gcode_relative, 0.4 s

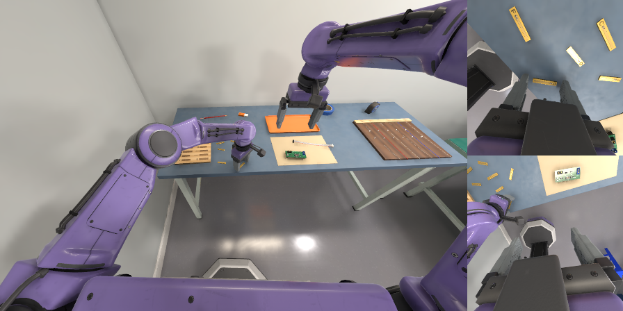R 531 -190 299, 0 0 -100, 0 -100 0, 94. L 572 -27 18, 0 0 -100, 77 -64 0, 61. Camera 127 1 624, 63 1 -77, 2 -100 0

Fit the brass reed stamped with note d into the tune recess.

T2 G91 G1 X0.1 Y-0.1 Z-3.0
